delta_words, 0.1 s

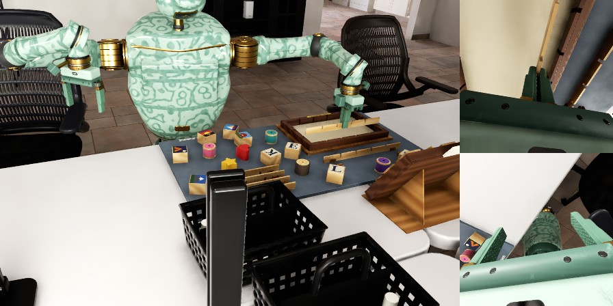R -435 486 1149, 0 100 -1, -93 0 38, 110. L 428 605 1307, 0 100 -2, 37 -2 -93, 3. Base. Camera 681, 1 49 87, 100 -3 0

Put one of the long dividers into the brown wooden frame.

R right 0 tipaway 0 L left 7 down 3 away 17 cw 1 tipleft 1 close 3 B500500500
